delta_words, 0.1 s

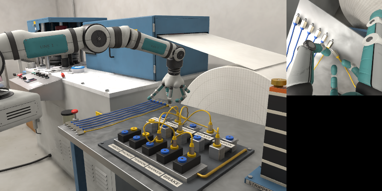R 133 344 1186, -4 97 24, 32 25 -92, 41, tips 0 -28 133, 113 -37 129, 17 23 132, -17 23 132, -109 -35 133. Base. Camera 1189, -1 26 97, 100 3 0

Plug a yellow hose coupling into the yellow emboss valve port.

R left 1 down 26 away 1 ccw 1 open 1t500500500i500500500m500500500r500500500l496499496 B500500500
